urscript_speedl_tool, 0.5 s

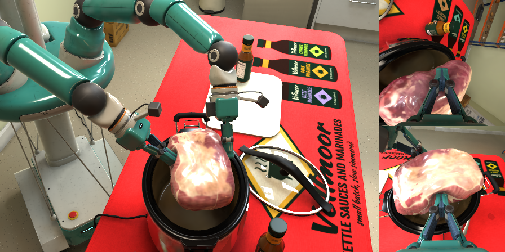R -26 681 576, 75 64 -16, -15 -6 -99, 0. L 113 682 596, 8 75 -66, 2 -66 -75, 0. Camera 970, 2 70 71, 100 -3 0

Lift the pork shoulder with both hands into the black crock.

speedl(in_tool([-0.064, -0.010, 0.046, -0.03, -0.12, -0.02]), a=5) # right
rq_move(254) # right
speedl(in_tool([-0.005, -0.051, 0.056, 0.07, 0.05, 0.06]), a=5) # left
rq_move(255) # left
